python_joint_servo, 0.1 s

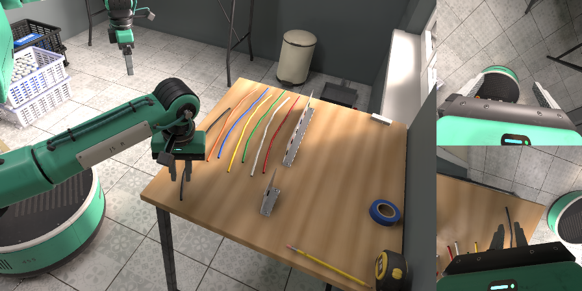R joints 68 76 -58 91 85 -101 -58, 543 -576 788, 1 0 -100, -95 33 -1, 22. L joints 94 10 -84 99 95 -96 89, 496 -67 820, 0 0 -100, 0 -100 0, 110. Torso joints 401. Camera 436 -1062 1341, 28 68 -68, 94 -33 5
right.servo_j([1.191, 1.326, -1.005, 1.580, 1.478, -1.755, -1.021])
right.gripper.move(0.022)
left.servo_j([1.636, 0.180, -1.463, 1.724, 1.652, -1.679, 1.553])
left.gripper.move(0.110)
torso.move(0.401)

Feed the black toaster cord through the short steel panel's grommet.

right.servo_j([1.150, 1.329, -1.016, 1.582, 1.471, -1.704, -1.006])
